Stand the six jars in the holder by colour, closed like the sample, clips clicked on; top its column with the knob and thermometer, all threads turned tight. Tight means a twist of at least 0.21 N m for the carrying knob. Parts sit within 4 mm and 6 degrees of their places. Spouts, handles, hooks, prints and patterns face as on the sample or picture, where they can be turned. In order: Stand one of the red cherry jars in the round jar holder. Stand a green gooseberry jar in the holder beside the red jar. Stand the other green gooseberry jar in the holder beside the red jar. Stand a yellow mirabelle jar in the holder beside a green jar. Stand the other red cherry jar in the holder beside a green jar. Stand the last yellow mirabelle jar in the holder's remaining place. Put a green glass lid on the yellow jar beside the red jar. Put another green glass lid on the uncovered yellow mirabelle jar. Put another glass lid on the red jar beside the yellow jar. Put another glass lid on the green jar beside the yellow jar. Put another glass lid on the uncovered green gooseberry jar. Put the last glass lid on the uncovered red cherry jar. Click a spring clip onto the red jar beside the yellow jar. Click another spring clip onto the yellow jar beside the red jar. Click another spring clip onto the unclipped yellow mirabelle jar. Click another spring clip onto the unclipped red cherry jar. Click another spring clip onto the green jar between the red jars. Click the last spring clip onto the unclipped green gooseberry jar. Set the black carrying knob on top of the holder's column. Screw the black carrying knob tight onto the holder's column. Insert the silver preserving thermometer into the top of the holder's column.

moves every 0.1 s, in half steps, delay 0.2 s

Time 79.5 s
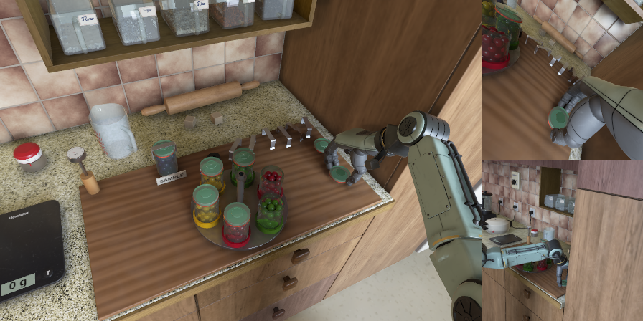C547 R572656389500600500452500588047t519522648i531589650m508588649r487548576e585602279

R496458498500498500500r500501497
R485430489500492500500r500501497
R471412477500486500500
R450420462500484500500r500501497
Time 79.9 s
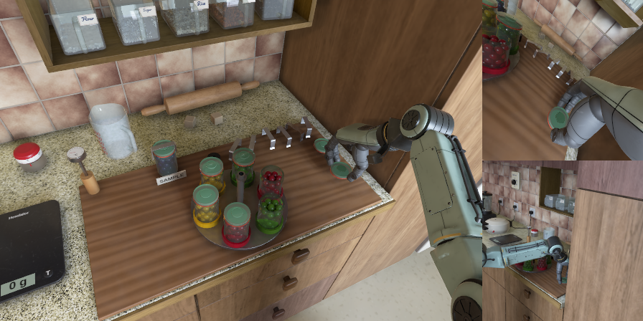C547 R571650389500600500451500587047t519522648i531588650m508588650r487549572e585602279

R434438449498482501500
R421460439498480501500
R416476435498480501500r499502499
R414486432498480501500
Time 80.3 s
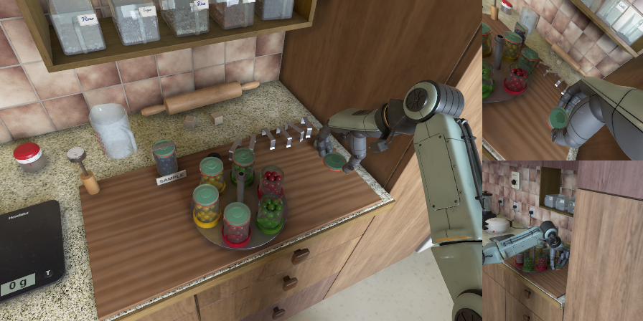C547 R559634380500600501441500581047t519522648i531588650m508588650r487550568e584602277

R414488432498480501500
R413490435498482501500
R413492435498482501500
R417496437500482503500
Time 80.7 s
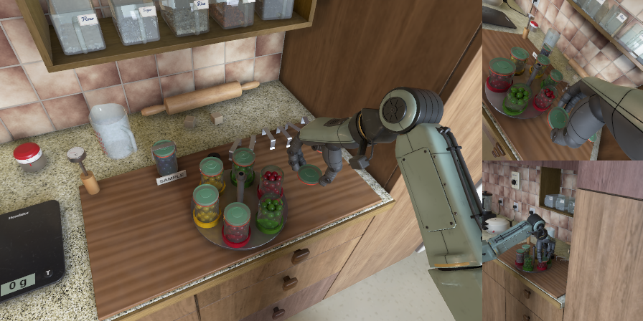C547 R541631365501600500430500571047t519522648i531588650m508588650r486552568e584602269

R426500442500482503500
R448506459500486503500
R470512475498492501500
R485510489
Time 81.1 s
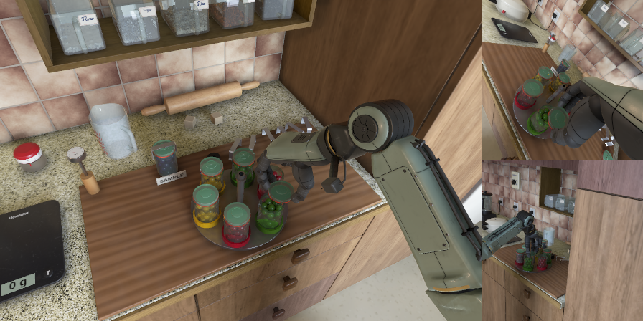C547 R524631352501600501421500561047t519522648i531588650m508588650r486552568e587602265

R493504497
R499502498500500503500
R500500500
hold
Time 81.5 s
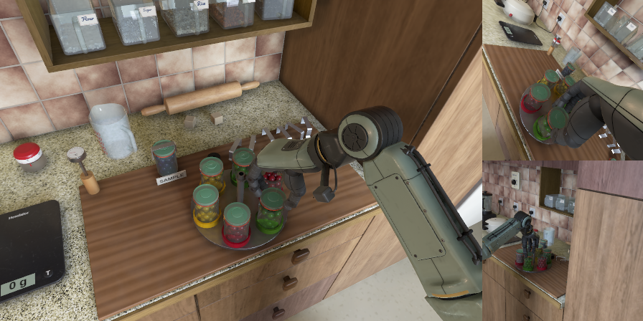C547 R521632350500600500420500560047t519522648i531588650m508588650r486552568e587602264

hold
R500506500
R498512501503500500500
R498514501
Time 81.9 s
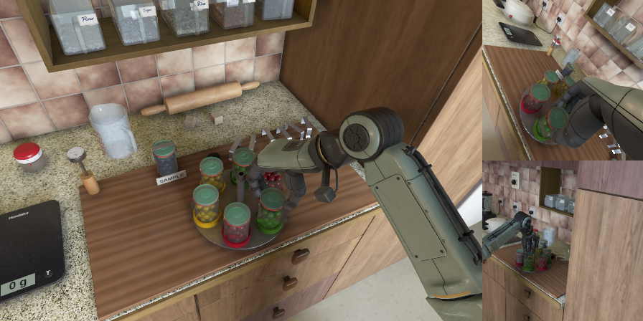C547 R521633350500600500420500560047t519522648i531588650m508588650r486552568e587602264

R500512500
hold
R500502500
hold
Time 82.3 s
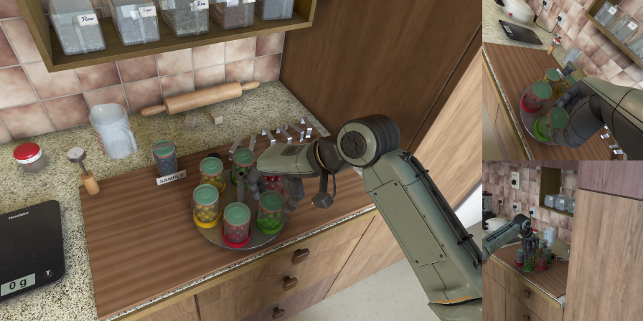C547 R521635350499600501420499560047t519522648i531588650m508588650r486552568e588602263

hold
Rt501506499i499497499m500497499
R500500500t500499500i500499500m500499500
Ri500501500m500501500
R500498500
R500484500t501500500i500501500m500502500
R504472505t500499500i500502500
R517466527500508500500t500496500i500506500m500505500r500499501
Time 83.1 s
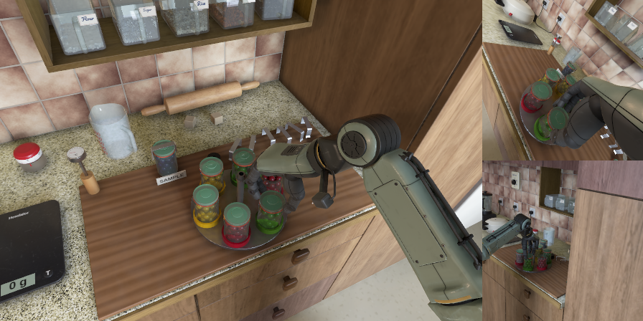C547 R521635350500600501420499560051t519520648i531590650m508589650r486552568e588602263

R536472553500518500500t500492500i500509500m500509500r500498505
R551492574499526498500t500492500i500509500m500510500r501497508
R558512587499530498500t500495500r501497508
R560524590500530500500r500499506
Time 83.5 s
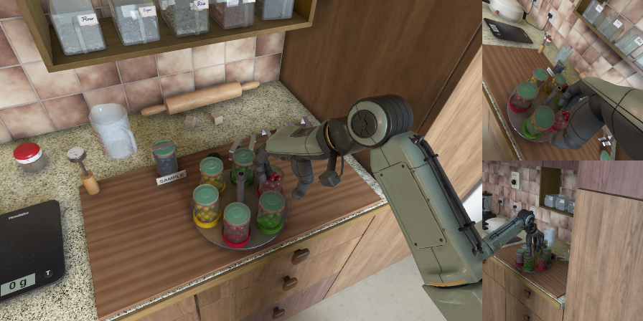C547 R526629358499600501425499567064t519514648i531597650m509596650r486550571e586602267

R560528590500530500500r500500504
R560530590502532499500
R560530590502532499500i499500500
R561530587500530497500
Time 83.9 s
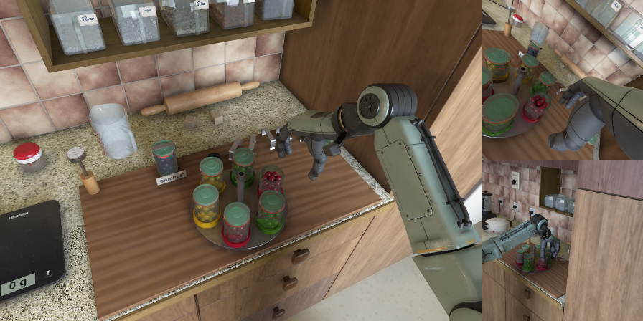C547 R539634377499600500442500582071t519511648i531601650m509601650r486549579e583602275

R562528589500530497500
R560530590502532499500
R559530588502532499500
R557532582502530499500
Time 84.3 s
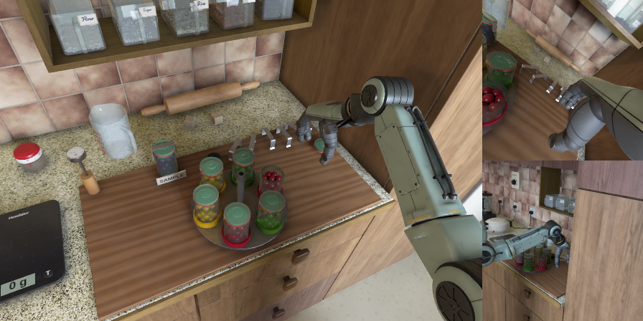C547 R552640397500600499463501593071t519511648i530601650m509601650r487549579e581601286

R548534574503526498500
R535532551503520498500
R518524529502512499500
R507514513502506499500
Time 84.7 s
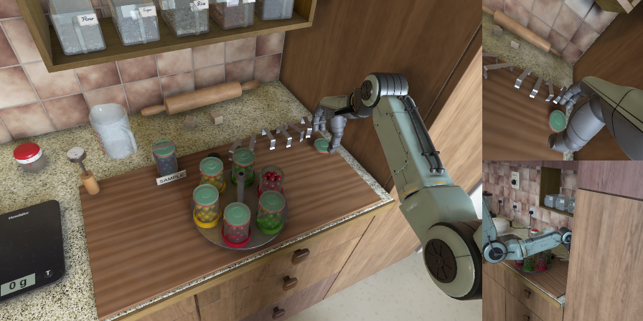C547 R564647414500600499483501599071t519511648i530601650m509601650r487549579e581598299

R502506503
hold
hold
R498516501t500505500i500496500m500496500
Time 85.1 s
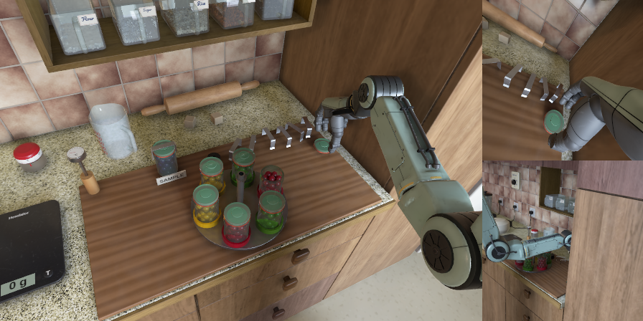C547 R566650416500600500487500599071t519511648i530601650m509601650r487549579e581597302

R498530501t500508500i500493500m500493500
R497530500t500511500i500490500m500490500
R499522498t500511500i500489500m500490500
R500512500t500510500i500489500m500490500
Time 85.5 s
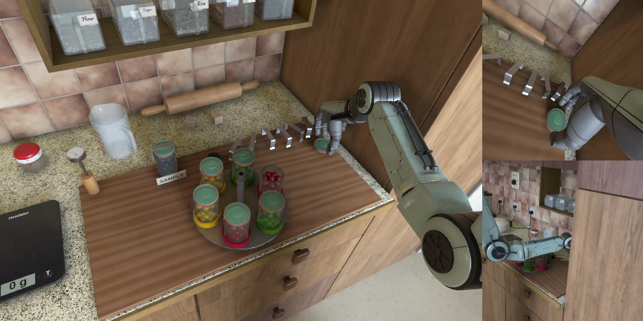C547 R565654417500600500487500599060t519517648i530595650m509596650r487549579e581597302

R500504500t500498500i500501500m499500500
Rt501504499i500500499m500500499r500500499
Rt501509498i500498499m500498498r500500496
Rt501511499i500495500m500495499
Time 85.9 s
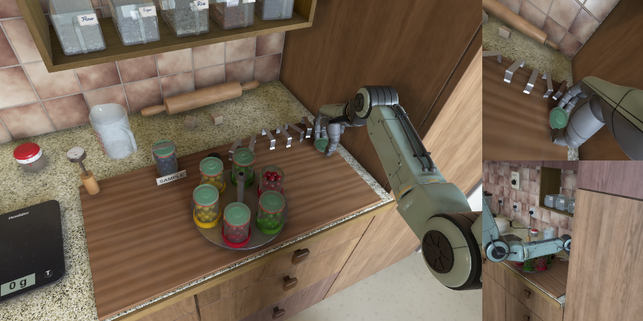C547 R565656417500600500487500599050t519521649i531590650m508590650r487549579e581597302

Ri499495500r500500496
Rt501512499i499493499m500493499r500500497
R499500498i499492499r500500497
R493490490r500501497
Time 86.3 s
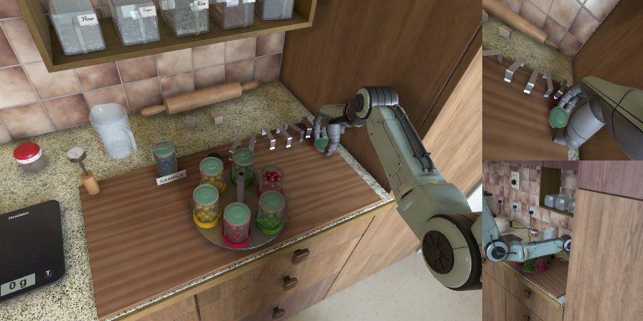C547 R565656417500600500487500599048t520523648i531589650m508589650r487549574e581597302

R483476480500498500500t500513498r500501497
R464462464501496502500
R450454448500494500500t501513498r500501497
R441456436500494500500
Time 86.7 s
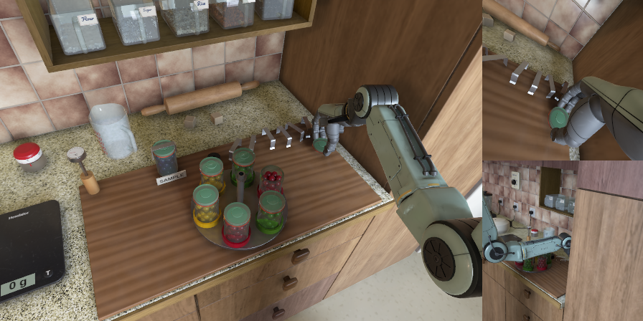C547 R563653413500600500486500599047t519522649i531588650m508588650r487550571e581598299

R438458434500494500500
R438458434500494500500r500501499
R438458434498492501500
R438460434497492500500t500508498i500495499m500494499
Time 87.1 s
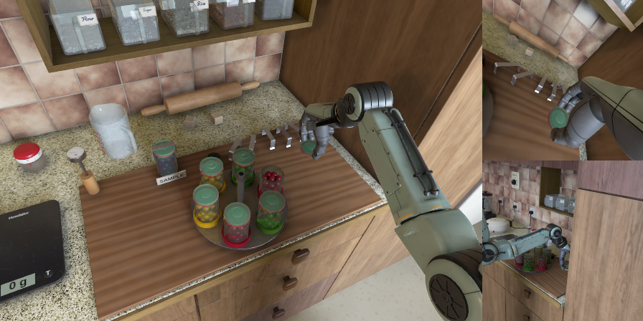C547 R550643400500600501482499598042t519525648i530587650m508587649r487551568e580601289

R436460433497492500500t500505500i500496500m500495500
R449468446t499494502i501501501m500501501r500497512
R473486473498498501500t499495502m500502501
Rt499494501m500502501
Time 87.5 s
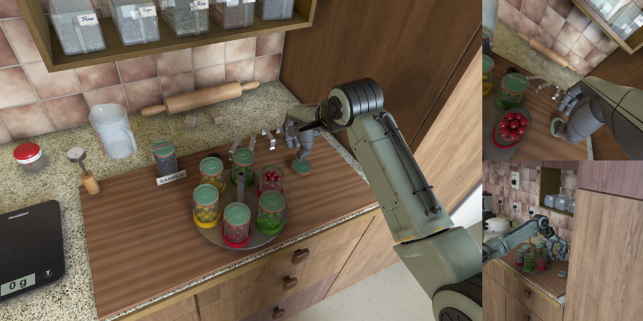C547 R536634385501600501476499597023t520538647i530579649m508579648r487551568e580602281

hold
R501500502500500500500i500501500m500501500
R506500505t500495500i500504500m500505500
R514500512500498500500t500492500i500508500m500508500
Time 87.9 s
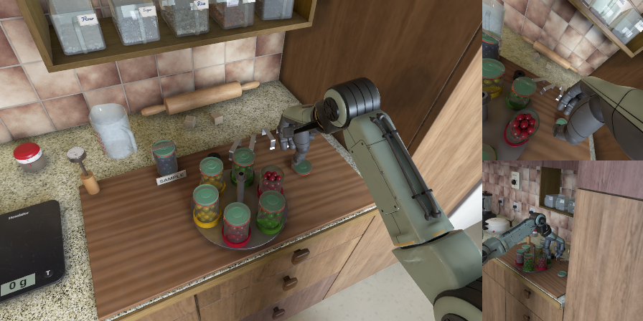C547 R535633383500600500476500597032t519531648i531582650m508582649r487548579e580602280

R527518527500496500500t500490500i500510500m500510500
R539542541500494500500t500489500i500511500m500510500
R539558541498494501500t500489500i500510500m500510500
R531562532498494501500t500491500i500508500m500508500
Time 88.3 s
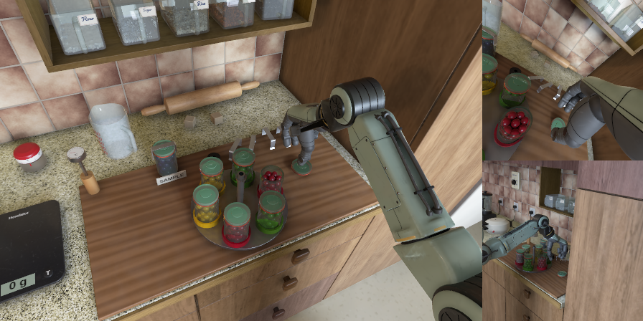C547 R539636388501600501474500597051t519522648i531591650m508591649r487548579e580602281

R517554517500494500500
R506536505
R503520500
R500510500
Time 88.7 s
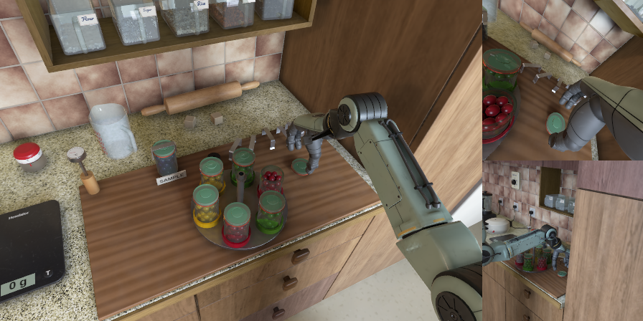C547 R544648394500600499470501595070t519511648i531601650m508601649r487548579e580601284

R500504500
hold
hold
R508504504
